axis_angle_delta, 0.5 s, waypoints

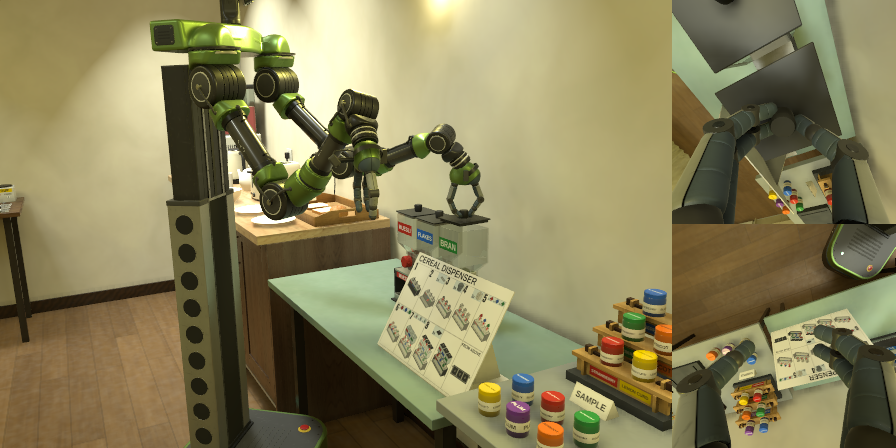R 563 -471 1220, 0 1 -100, -45 89 1, 65, tips 0 -41 145, 12 40 146, -12 40 146. L 735 53 1107, -1 0 -100, 98 18 -1, 16, tips 0 18 145, 12 -16 147, -12 -15 146. Base. Camera 886 -1807 1494, -28 94 -22, 96 28 -4

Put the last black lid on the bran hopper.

right position: 0.0 0.0 0.0; gripper: 6.5; thumb: 0.0 0.0 0.0; index: 0.0 0.0 0.0; middle: 0.0 0.0 0.0
left position: 0.1 0.0 -0.5; rotation: -0.10 -0.99 -0.12 4.1; gripper: 0.1; thumb: 0.0 -1.5 -0.6; index: 0.0 1.4 -0.6; middle: 0.0 1.2 -0.5
base: 0.0 0.0 0.0
